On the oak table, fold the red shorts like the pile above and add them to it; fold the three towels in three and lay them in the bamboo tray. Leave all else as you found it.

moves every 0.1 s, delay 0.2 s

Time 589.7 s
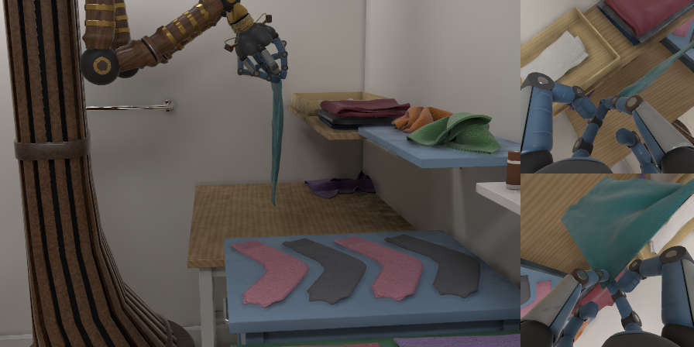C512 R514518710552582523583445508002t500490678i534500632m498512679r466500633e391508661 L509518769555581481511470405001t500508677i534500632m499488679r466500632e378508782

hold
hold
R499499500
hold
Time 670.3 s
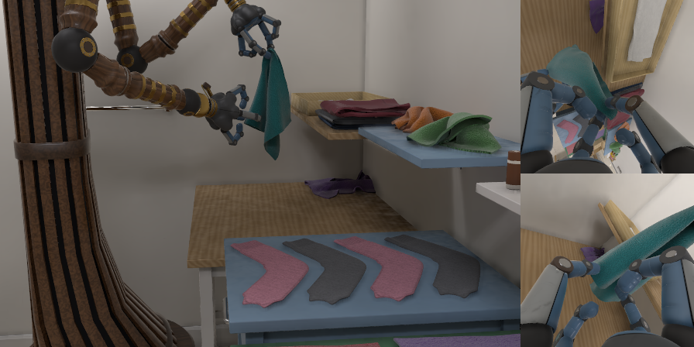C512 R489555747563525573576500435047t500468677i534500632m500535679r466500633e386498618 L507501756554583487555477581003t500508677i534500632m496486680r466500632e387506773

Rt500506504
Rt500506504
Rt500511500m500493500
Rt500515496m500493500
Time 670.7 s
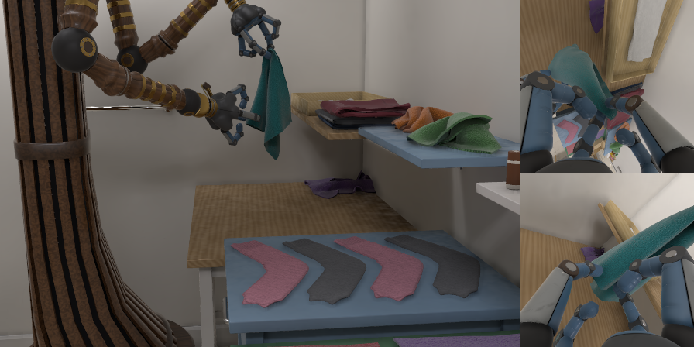C512 R489555747563525573576500435035t500475680i534500632m500529680r466500633e386498618 L507501756554583487555477581003t500508677i534500632m496486680r466500632e387506773

Rt500516495m500493500
Rt500514495m500493500
Rt500508498m500493500
Rm500493499
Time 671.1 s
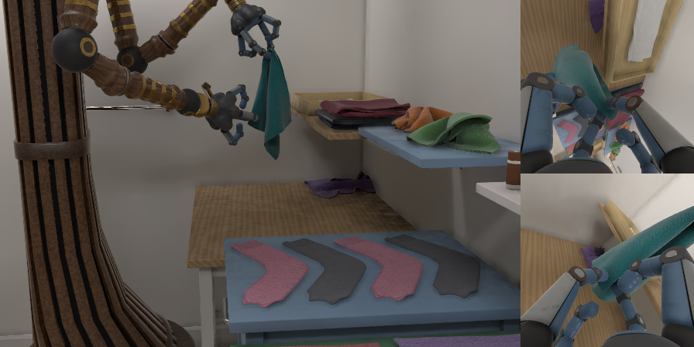C512 R489555747563525573576500435009t500493675i534500632m500521680r466500633e386498618 L507501756554583487555477581003t500508677i534500632m496486680r466500632e387506773

Rm500491497
Rt500501500m500489496
Rm500489495
Rm500488495
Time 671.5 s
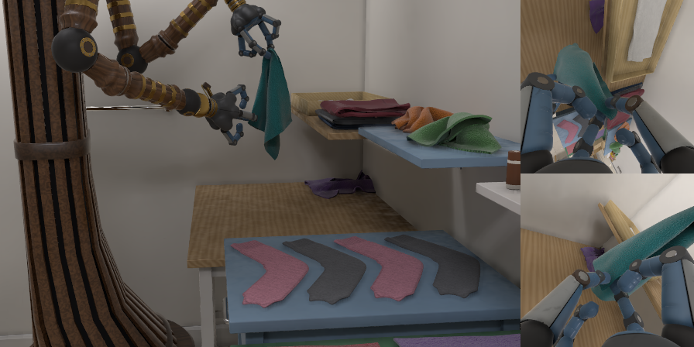C512 R489555747563525573576500435003t500495676i534500632m500517681r466500633e386498618 L507501756554583487555477581003t500508677i534500632m496486680r466500632e387506773

hold
hold
Rt500502498
hold
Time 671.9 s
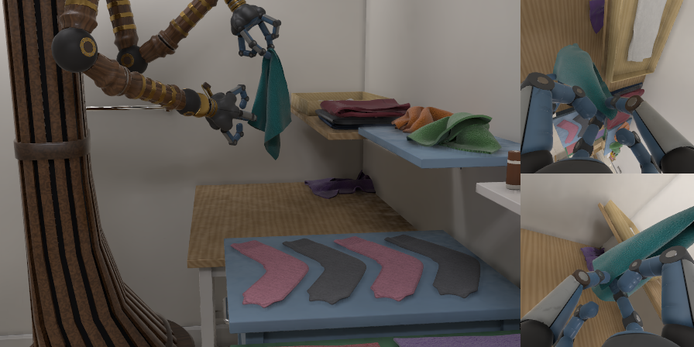C512 R489555747563525574576500435002t500494676i534500632m500515681r466500633e386498618 L507501756554583487555477581003t500508677i534500632m496486680r466500632e387506773

hold
Rt500503498
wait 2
R497500499499500500500 L498499502499498500500
R497499499498500500500 L498499503498497500500
R498497500498499500500 L498499504498497500500
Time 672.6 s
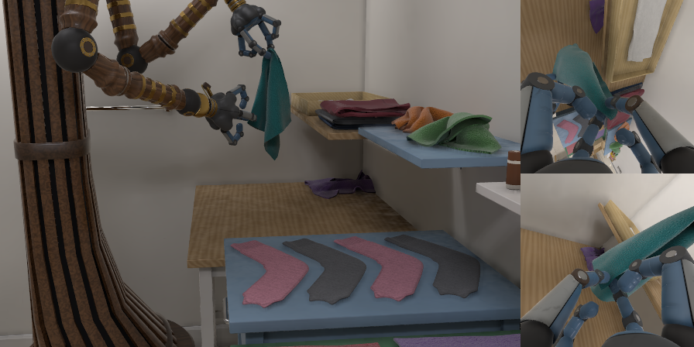C512 R489555747563526573576499435002t500493676i534500632m500515681r466500633e384498619 L507502757554583487554478581003t500508677i534500632m496486680r466500632e387506773

R498495500497499499500 L498499505498496500500
R498496498496499499500 L498499506497495500500
R499496497496499500500e472501527 L498499506496494501500
R498495498495499500500 L498499507495493501500
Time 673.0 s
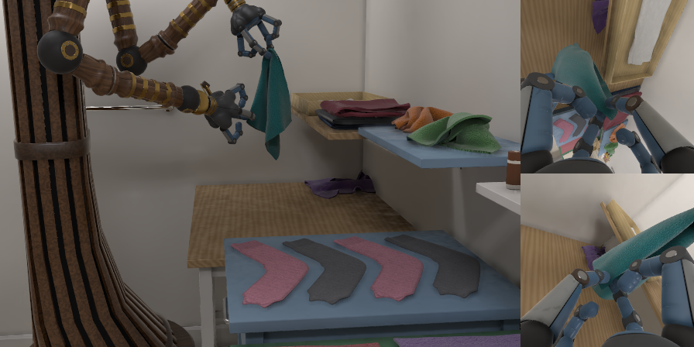C512 R488554746562529573577496436002t500493676i534500632m500515681r466500633e371499629 L507501758554583488549481585003t500508677i534500632m496486680r466500632e386506774

R498494497494499499500 L499498508495492500500
R498494497494498499500 L498498509495491500500
R498494497494498500500 L498499509494491501500
R499492497494499500500 L498499509494491501500
